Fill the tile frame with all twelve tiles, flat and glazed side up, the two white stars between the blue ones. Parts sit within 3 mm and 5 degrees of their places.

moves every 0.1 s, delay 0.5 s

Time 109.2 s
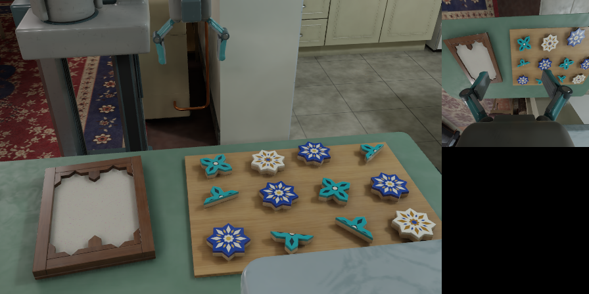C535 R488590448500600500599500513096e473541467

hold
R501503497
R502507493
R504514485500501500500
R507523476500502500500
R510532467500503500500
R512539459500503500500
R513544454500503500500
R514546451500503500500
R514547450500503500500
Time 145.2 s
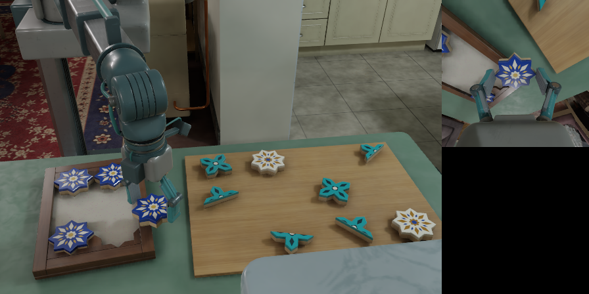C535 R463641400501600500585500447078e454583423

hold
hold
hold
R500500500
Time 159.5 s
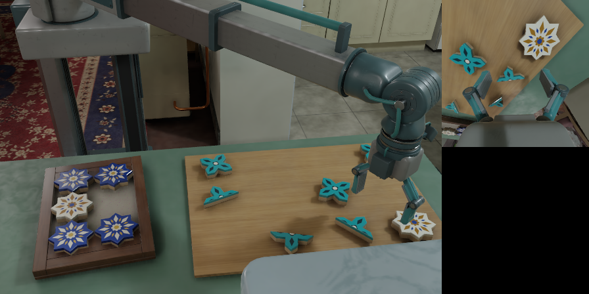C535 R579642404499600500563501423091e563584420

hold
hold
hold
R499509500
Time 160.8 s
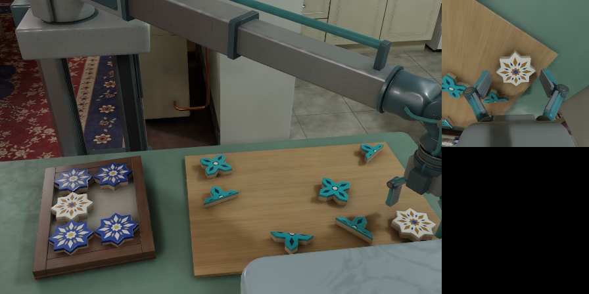C535 R591650403500600500561500421091e572592419

R500500500500500500490
R500501500500500500490
R500501500500500500490
hold
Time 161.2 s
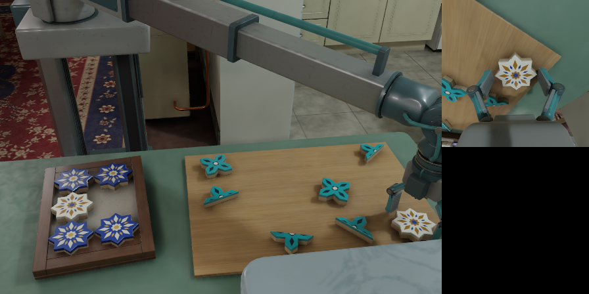C535 R591651403500600500561500421078e572593419

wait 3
R500493500
R498484500
R488472501499499500500
R475465503499498500500
R456470505500496500500
R440480507500495500500
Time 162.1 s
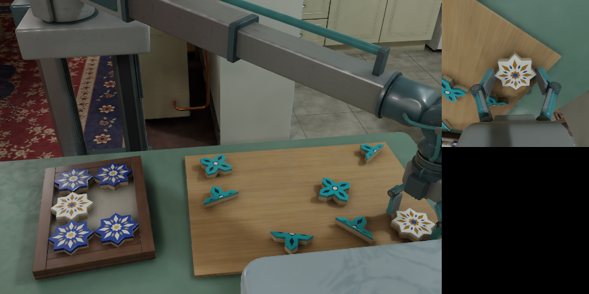C535 R591651403500600500561501421078e572593419

R429490509500495500500
R425495510500494500500
R423497510500494500500
R423499509500494500500
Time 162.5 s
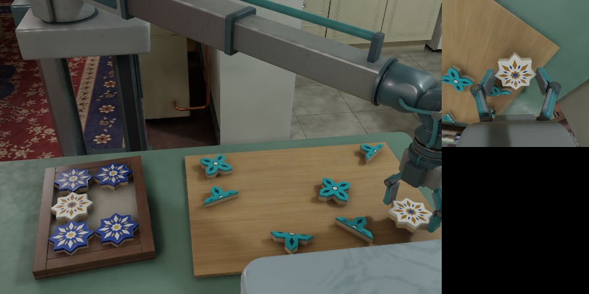C535 R582642404500600500563500423078e566585420

R423499509500495500500
R423499510500495500500
R423500510500495501500
R423500510500494501500
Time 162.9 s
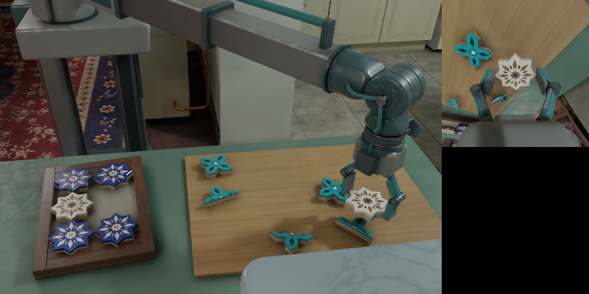C535 R559640406500600500568500427078e544583424

R423500509500494501500
R423499510501494500500
R422499510501495500500
R422499510500495500500
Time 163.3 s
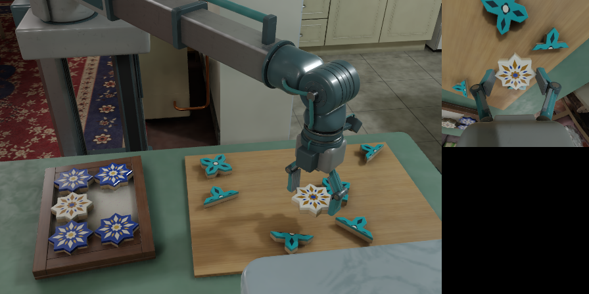C535 R538640409501600500572499430078e520583427

R423500510500494500500
R423500510500494501500
R423500509500494501500
R423500509500495501500
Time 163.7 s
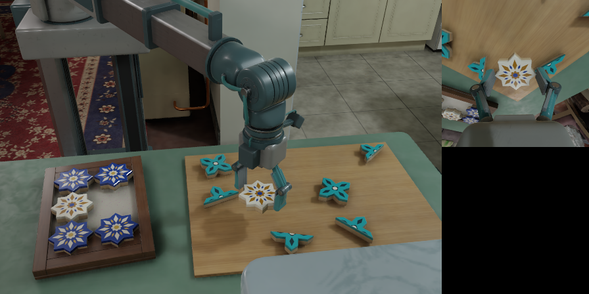C535 R510640411501600500576500435078e498582431

R423501509500495500500
R423502510500495500500
R427504510500495500500
R433507509500495501500
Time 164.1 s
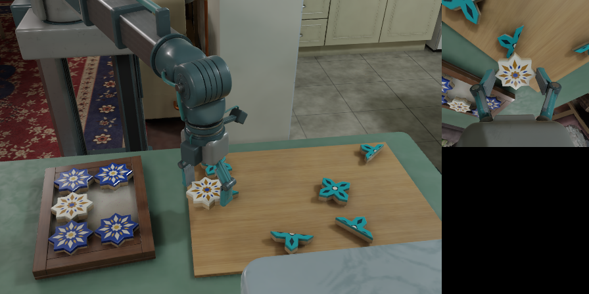C535 R489640413500600500580500440078e475582435

R447508507500496501500
R461508505500497501500
R477506503
hold
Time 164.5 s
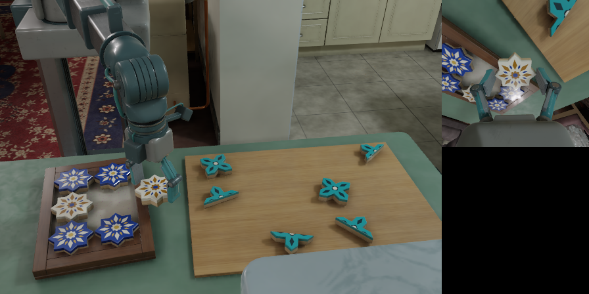C535 R464641416501600500583499444078e453583438

hold
hold
hold
hold
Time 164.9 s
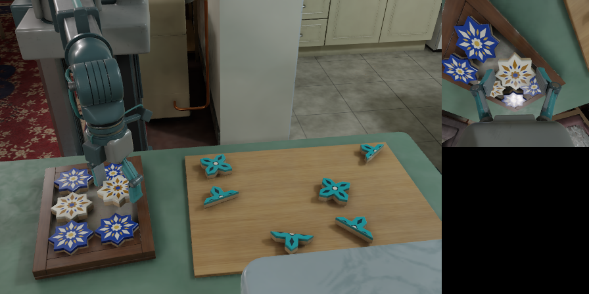C535 R450643417500600500585500448078e441585441

R500501500
R501503500
R501505500
R501507500
R500507500
R500508500
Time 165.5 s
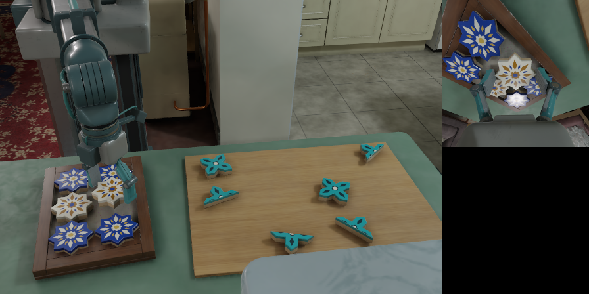C535 R449644418500600500585500448078e440585441

R500508500
R500508500
R500508500
R500507500
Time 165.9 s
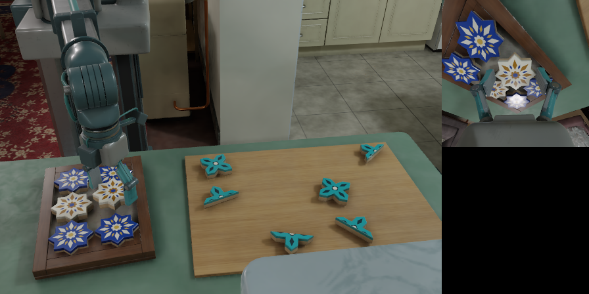C535 R449645418500600500585500448078e441587441

hold
R500502500500500500510
R500501500500500500507
hold
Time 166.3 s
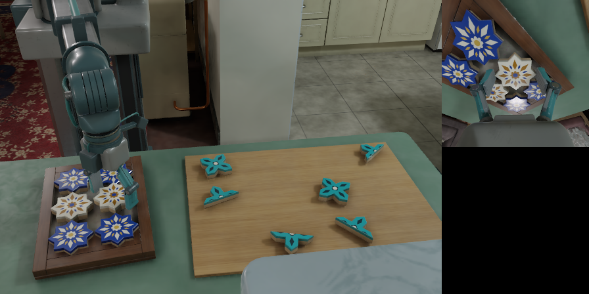C535 R449648417500600500585500448078e441589441

hold
hold
hold
hold
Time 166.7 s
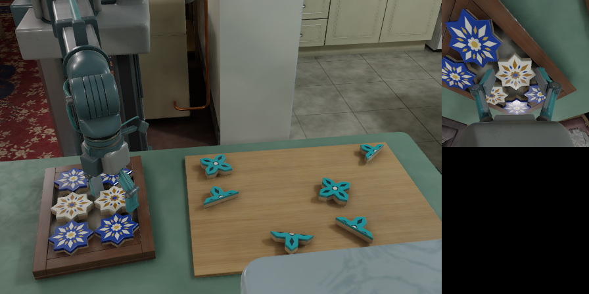C535 R449649417500600500585500448078e441590441

hold
R500493500
R502485502
R513478508500499500500
R527475516500498500506
R543480525500497500500
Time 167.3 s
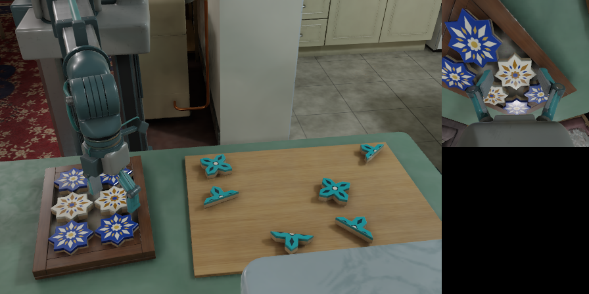C535 R449649417500600500585500448085e441591441

R555486533500496500500
R562493537500496500500
R565497539500496500500
R566500539500496500500
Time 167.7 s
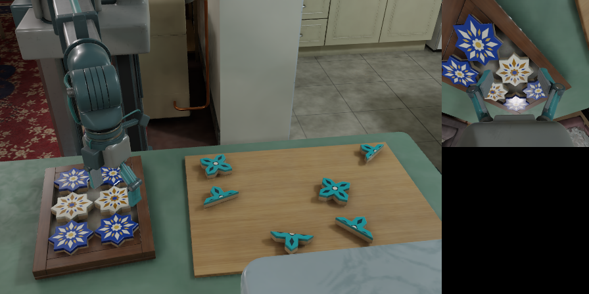C535 R452644419500600500586500448085e443586443

R565502539500496499500
R562505537500496499500
R557506534501496499500
R545507527
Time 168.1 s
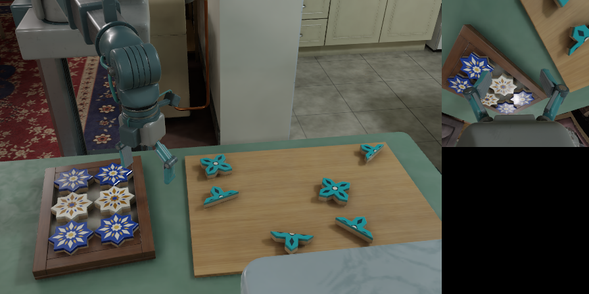C535 R470640430500600500588500452091e458583452

R532507519501498500500
R519505511
hold
hold
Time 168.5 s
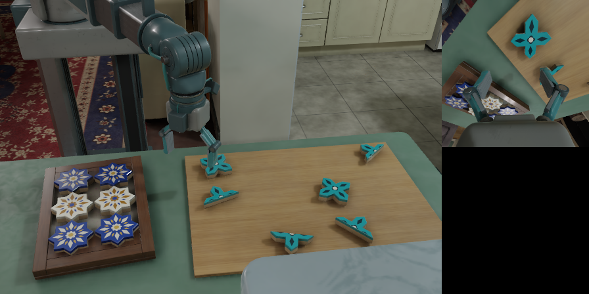C535 R490641443500600499590500456091e475584463

hold
hold
R500508500
R500516500
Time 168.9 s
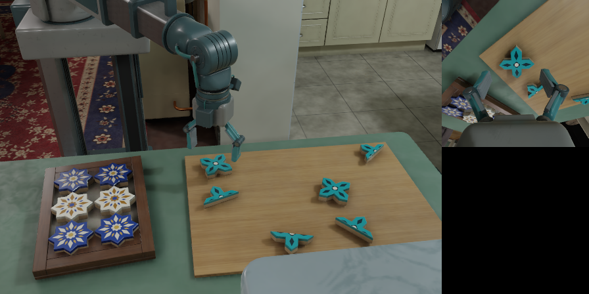C535 R498643448499600500590501457091e482585466

R500520501
R500520501
R500515501
R500509500500500500460
R500504499500500500460
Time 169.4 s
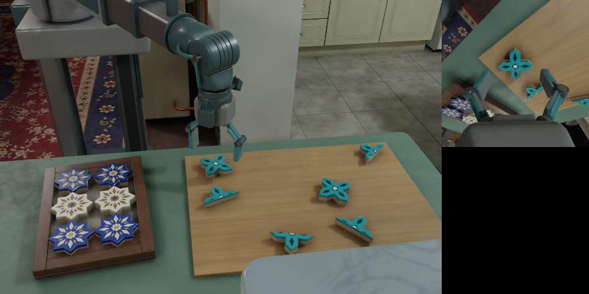C535 R498644448500600500590500457091e482587466

R500502499500500500460
R500501499500500500460
R500501500500500500460
R500501500500500500490
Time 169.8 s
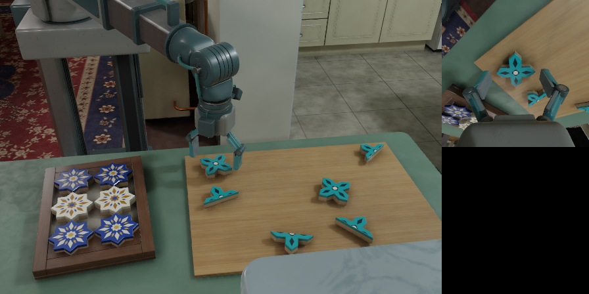C535 R498650448500600500590500457091e482591467

R500501500500500500490
R500501500500500500490
hold
hold
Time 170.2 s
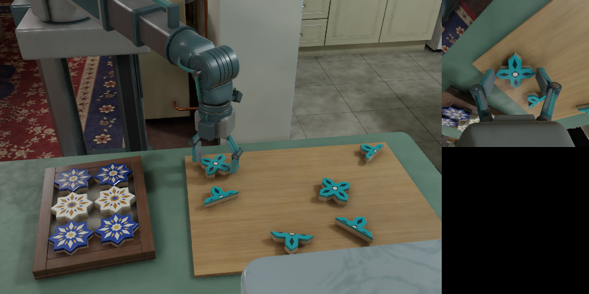C535 R498651448500600500590500457078e482592466

hold
R500494500
R498486499500499500500
R491474497500496500500
R480467493500491500500
R462470487500486500500
R447479482500483500500
R436488478500480500500
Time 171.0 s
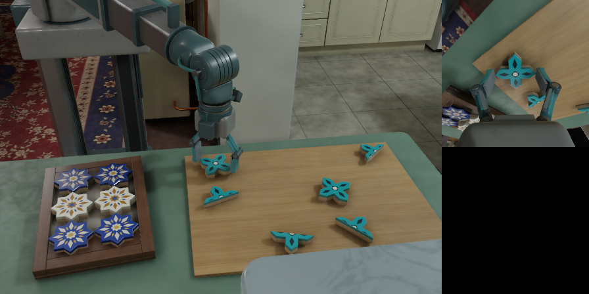C535 R498648448500600500591500458077e482590466

R431495476500479500500
R429498475499479500500
R429499475499479500500
R429501475499479501500
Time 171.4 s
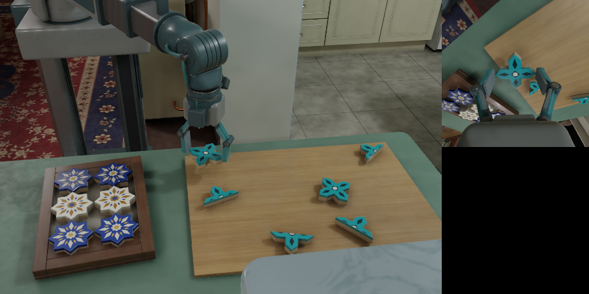C535 R486640443500600500596500472077e474583464

R429502476500479501500
R433505477500480501500
R440507479500482501500
R453508484500485501500
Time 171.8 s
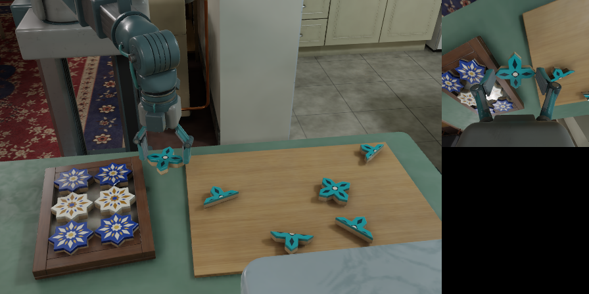C535 R467639436501600500600499491077e455582458

R466508488500489501500
R480506493
hold
hold
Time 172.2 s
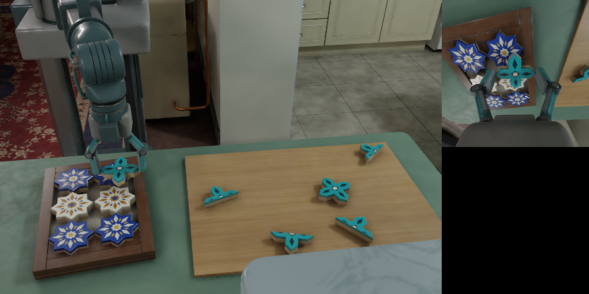C535 R444641427500600500599500516077e437583451

hold
hold
hold
R500502501
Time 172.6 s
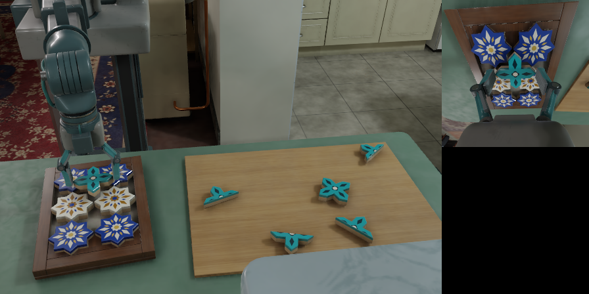C535 R438642425500600500597500523077e430584449

R500504501
R500506501
R500506500
R500507500
R500507500
R500508500
